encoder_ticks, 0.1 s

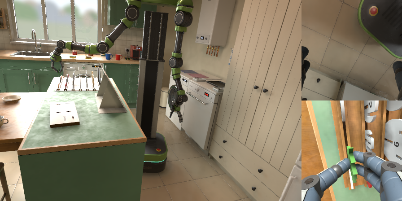R joints 88 33 63 8 -64 166, 110 -840 1012, -3 13 -99, -25 96 13, 0, tips 0 -8 144, 12 8 147, -12 8 147. L joints 35 -9 40 0 -66 -1, 143 265 629, 8 6 -100, -82 -56 -10, 126, tips 0 75 145, 12 -74 147, -12 -74 147. Torso joints 803. Base. Camera 1838 -179 1427, -93 10 -34, 7 99 9
3048,2419,2763,2135,1322,3936,0,0,-8,144,12,8,147,-12,8,147,2448,1951,2502,2043,1298,2042,126,0,75,145,12,-74,147,-12,-74,147,803,0,0,2048

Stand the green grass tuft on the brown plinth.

3047,2417,2767,2134,1320,3938,0,0,13,131,12,-11,137,-12,-11,137,2449,1954,2498,2043,1299,2042,126,0,75,145,12,-74,147,-12,-74,147,803,15,4,2048
